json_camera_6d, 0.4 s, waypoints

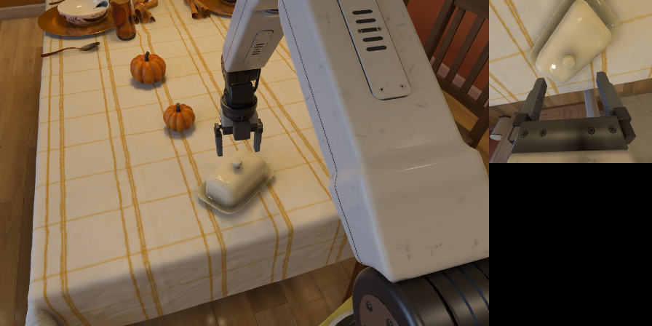R -13 -32 810, -2 72 69, 98 -12 16, 68. Camera 658, 2 -72 -69
{"arm": {"position": [-0.013, -0.032, 0.810], "rotation": [-0.201, -0.678, 0.707, 0.979, -0.124, 0.160], "gripper": 0.068}}

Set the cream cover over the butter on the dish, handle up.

{"arm": {"position": [-0.003, -0.047, 0.752], "rotation": [-0.201, -0.676, 0.709, 0.979, -0.123, 0.161], "gripper": 0.068}}
